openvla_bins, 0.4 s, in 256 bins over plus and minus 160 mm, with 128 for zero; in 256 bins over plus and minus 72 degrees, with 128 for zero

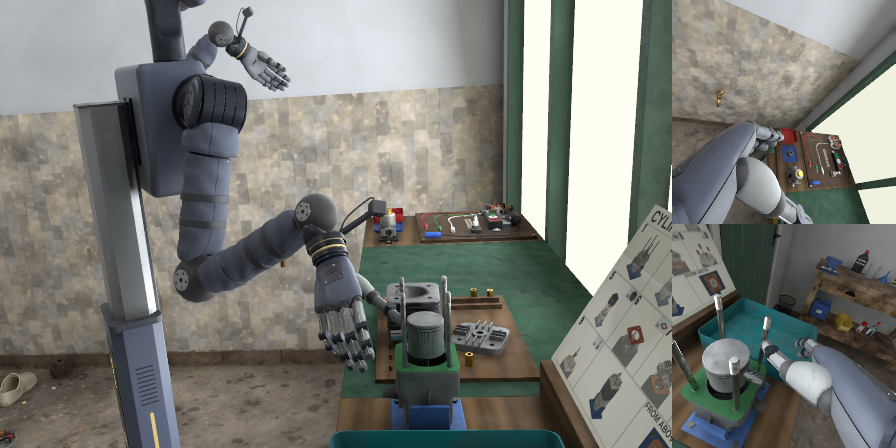R 55 179 935, 42 88 21, -7 27 -96, 39, tips 72 79 91, 22 135 104, 3 132 119, -17 111 119, -35 80 106. L -156 -453 1814, 85 52 -4, -1 -6 -100, 96, tips 15 12 123, 21 -106 124, 4 -106 125, -13 -107 122, -28 -104 102. Base. Camera 576, -7 -96 -26

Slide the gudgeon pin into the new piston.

128 128 128 128 128 128 27 126 115 136 122 98 147 127 94 143 129 108 139 128 125 130 128 128 128 128 128 128 255 128 128 128 128 128 128 128 128 128 128 128 128 128 128 128 128 128 128
